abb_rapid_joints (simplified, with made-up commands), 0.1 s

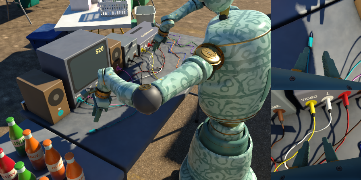R joints 117 46 -119 110 -129 71 -129, 567 -223 79, 38 0 -93, 1 -100 0, 32. L joints 119 82 -119 112 92 -88 113, 481 490 74, 24 27 -93, 78 -62 2, 32. Torso joints 229. Base. Camera -137 1057 804, 46 -67 -59, -84 -54 -4
T_ROB_R: MoveAbsJ [117.1,45.8,-118.5,110.1,-128.7,70.8,-129.1], v10, fine, tool0;
T_ROB_R: g_MoveTo 31.6;
T_ROB_L: MoveAbsJ [119.1,81.6,-118.8,111.5,91.5,-88.0,112.7], v10, fine, tool0;
T_ROB_L: g_MoveTo 32.4;
Set_torso [228.9];
Set_base [0.0,0.0,0.0];

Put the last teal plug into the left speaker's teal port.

T_ROB_R: MoveAbsJ [117.1,45.8,-118.5,110.1,-128.6,70.7,-129.2], v10, fine, tool0;
T_ROB_L: MoveAbsJ [119.2,82.6,-118.8,112.3,92.3,-90.9,117.5], v150, fine, tool0;
Set_base [0.2,0.0,0.0];
